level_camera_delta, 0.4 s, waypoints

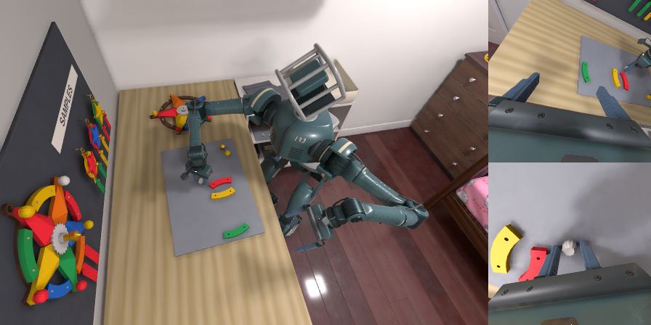R -151 1053 663, 1 100 1, -92 0 40, 38. L 218 864 344, -76 64 -10, -24 -13 96, 110. Base. Camera 1077, 4 81 59, 100 -5 0

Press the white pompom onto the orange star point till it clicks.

R500500500500501500462 L500500500501500499500 B500500500
